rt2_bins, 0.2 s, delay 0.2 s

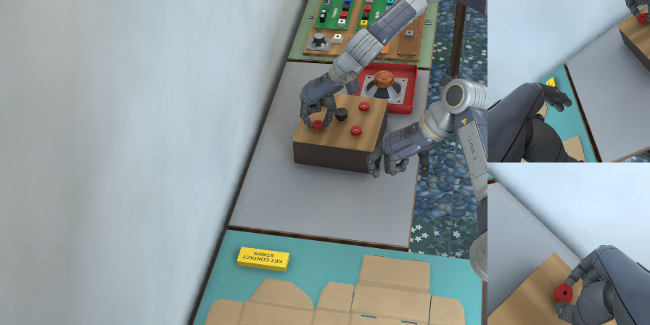R 603 -74 98, -1 1 -100, 100 8 -1, 11, tips 13 29 124, 15 65 125, 6 44 63, -10 41 57, -22 42 52. L 401 184 191, 0 0 -100, -100 0 0, 84, tips 15 3 125, 24 -96 125, 7 -96 125, -10 -40 66, -21 -39 59. Base. Camera 424 1342 1288, 19 -71 -67, -98 -17 -10

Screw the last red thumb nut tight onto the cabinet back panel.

0 128 128 128 127 128 43 255 128 128 128 128 128 128 128 129 128 128 129 127 128 128 128 128 128 128 128 128 128 32 128 128 128 128 128 128 128 128 128 128 128 128 128 128 128 128 128 128
